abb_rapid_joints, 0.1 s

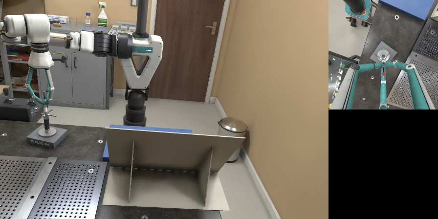R joints 121 79 -96 103 -81 107 -140, 438 -406 178, 0 0 -100, 97 -25 0, 7, tips 0 -9 199, 9 6 199, -8 5 199. Torso joints 284. Base. Camera 1461 -139 680, -87 19 -45, 15 98 11
MoveAbsJ [120.7,79.1,-96.3,103.2,-81.4,107.1,-140.5], vmax, fine, tool0;
g_MoveTo 6.7;
Set_thumb [0.0,-8.8,198.8];
Set_index [8.9,5.6,198.7];
Set_middle [-8.4,5.3,198.9];
Set_torso [284.0];
Set_base [0.0,0.0,0.0];

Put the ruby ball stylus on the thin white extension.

MoveAbsJ [119.7,79.0,-95.4,103.0,-81.6,107.2,-107.1], vmax, fine, tool0;
g_MoveTo 0.0;
Set_thumb [0.0,0.9,195.7];
Set_index [-3.6,-3.0,193.1];
Set_middle [4.7,-1.7,193.8];
